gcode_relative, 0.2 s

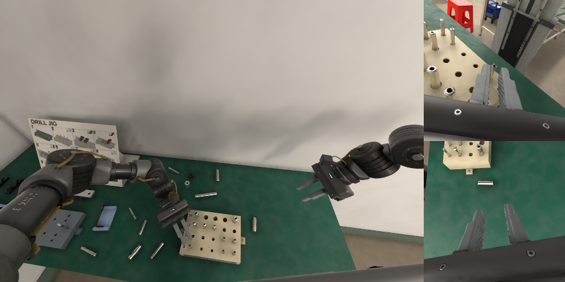R 350 -330 210, 0 57 -82, 100 0 0, 30. L 273 71 79, -84 -45 -30, -47 88 2, 14. Base. Camera 130 -7 725, 68 -5 -73, -8 -100 0

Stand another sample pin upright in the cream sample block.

T2 G91 G1 X5.8 Y25.0 Z9.1 A9.6 B2.7 C4.7 S13.6
